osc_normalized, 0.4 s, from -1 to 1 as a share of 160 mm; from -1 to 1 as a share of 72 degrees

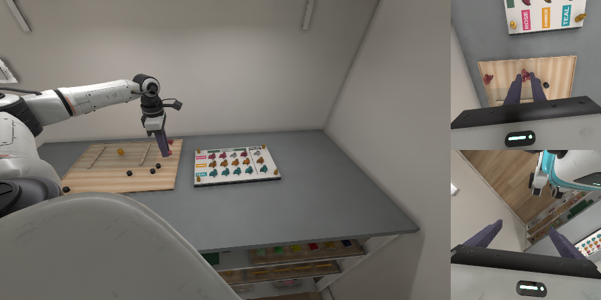R 292 -231 383, 0 0 -100, 0 100 0, 128. L 352 591 55, 0 0 -100, -61 -80 0, 23. Base. Head 43 39. Camera 132 58 486, 57 53 -63, 68 -73 0

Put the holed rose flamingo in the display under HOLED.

[0.000, 0.000, 0.000, 0.000, 0.000, 0.000, -1.00, 0.304, -0.286, 0.113, 0.001, 0.003, 0.111, 1.00, 0.000, 0.000, 0.000, 0.000, 0.000]
